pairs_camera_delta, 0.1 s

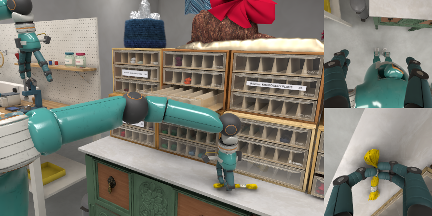R 219 267 872, 5 92 39, -7 -39 92, 1, tips 0 -11 128, 12 7 130, -12 7 129. L -442 -114 895, 6 94 35, 83 15 -54, 126, tips 0 75 145, 12 -74 147, -12 -74 147. Camera 1391, 1 -97 -24

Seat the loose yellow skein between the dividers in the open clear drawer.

R: position x=+0 y=-12 z=-4 rotation rx=+0.0 ry=-0.5 rz=-0.1 grip=-1 thumb thumb_x=+0 thumb_y=+1 thumb_z=+0 index index_x=+0 index_y=-3 index_z=-1 middle middle_x=+0 middle_y=-2 middle_z=+0 | L: position x=+0 y=+0 z=+0
